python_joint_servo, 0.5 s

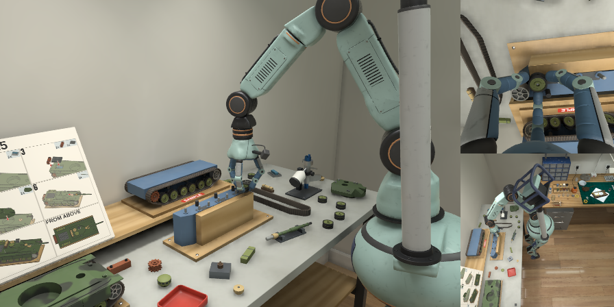R joints -10 16 116 -1 42 -35, 396 76 116, -4 1 -100, 70 71 -2, 33, tips 0 -24 145, 23 11 145, -20 13 145. Torso joints 277. Base. Camera -151 973 530, 53 -80 -28, -83 -55 0
arm.servo_j([-0.175, 0.287, 2.026, -0.011, 0.733, -0.608])
arm.gripper.move(0.033)
arm.move_thumb(0.000, -0.024, 0.145)
arm.move_index(0.023, 0.011, 0.145)
arm.move_middle(-0.020, 0.013, 0.145)
torso.move(0.277)
base.move(0.000, 0.000, 0.000)

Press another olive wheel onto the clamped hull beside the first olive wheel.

arm.servo_j([-0.132, 0.199, 2.052, -0.006, 0.793, -0.586])
arm.gripper.move(0.043)
arm.move_thumb(0.000, -0.029, 0.146)
arm.move_index(0.025, 0.014, 0.146)
arm.move_middle(-0.025, 0.015, 0.146)
